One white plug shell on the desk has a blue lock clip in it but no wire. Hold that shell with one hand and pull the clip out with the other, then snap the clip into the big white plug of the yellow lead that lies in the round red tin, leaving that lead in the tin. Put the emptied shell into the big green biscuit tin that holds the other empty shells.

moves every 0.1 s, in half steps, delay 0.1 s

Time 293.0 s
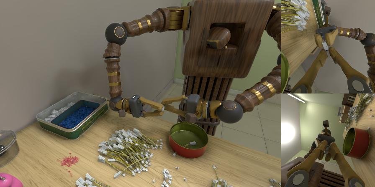C530 R520581356585482451518598497008e476521418 L522580367416519551477403500000e632536371

L505498503495500504516
L504498500491502509500
L504498497
L502498496
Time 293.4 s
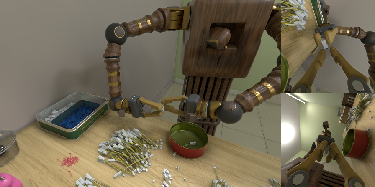C530 R520581355585482451518598497008e476521418 L523580366416518551481402503016e631537371

L502496496
hold
L504496502
hold
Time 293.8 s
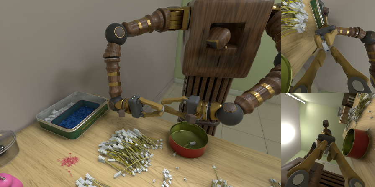C530 R520581355585482451519598497008e476521418 L522580365416518551481402504016e630537372

hold
hold
L504496506
hold
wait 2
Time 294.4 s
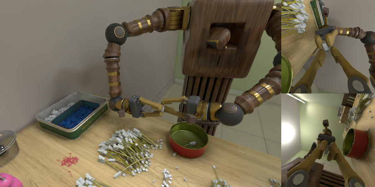C530 R520581355585482451519598497008e476521418 L522580364416518551481402504016e629537372

L505496507500500500484
hold
hold
hold
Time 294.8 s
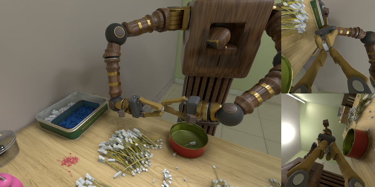C530 R520581355585482451518598497008e476521418 L522580364416518551481402504007e629537372

hold
hold
L505496512
L506496514
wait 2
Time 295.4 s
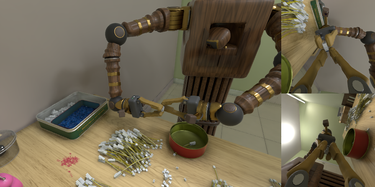C530 R520581356585482451519598497008e476521418 L522580365415518550481402504007e630537372

hold
hold
L504496513
L505496516
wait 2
